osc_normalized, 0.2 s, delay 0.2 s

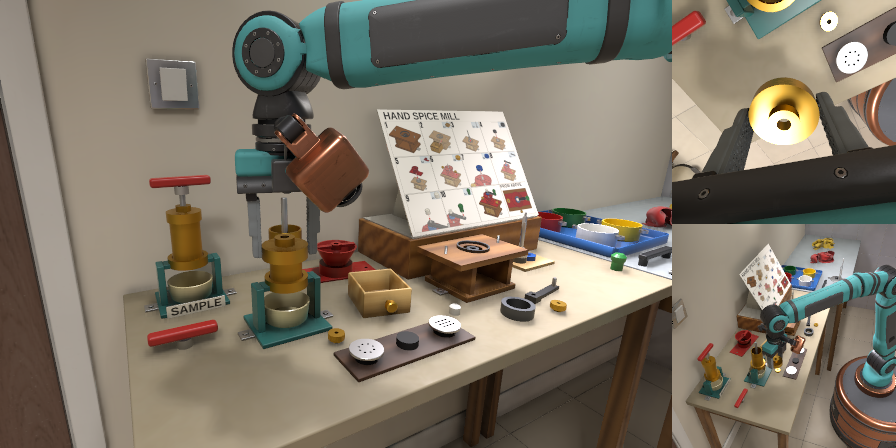R 326 652 181, 0 0 -100, 13 -99 0, 59. Camera -158 638 344, 96 -10 -27, -10 -99 1

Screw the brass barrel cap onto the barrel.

[0.224, 0.003, 0.156, -0.003, -0.003, 0.303, 0.11]
